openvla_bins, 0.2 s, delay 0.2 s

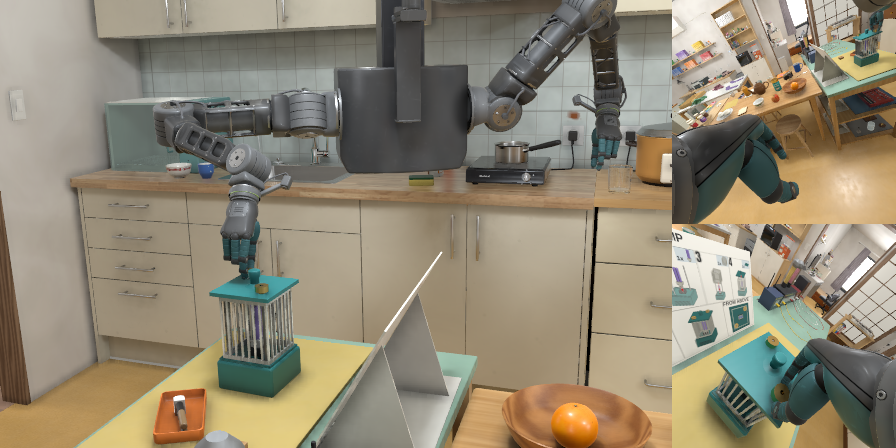R -179 91 1419, 3 97 24, -16 25 -96, 14, tips 15 26 124, 15 67 125, 6 43 74, -10 40 66. L 717 -165 1931, -14 96 24, 9 -23 97, 23, tips 15 -20 124, 15 -73 125, 7 -43 74, -10 -40 66. Base. Camera 644, -3 -97 -23

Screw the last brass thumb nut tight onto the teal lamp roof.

128 128 128 129 149 133 25 128 133 128 128 127 127 128 128 128 128 128 127 128 128 128 128 128 128 62 128 128 128 128 128 128 128 128 128 128 128 128 128 128 128
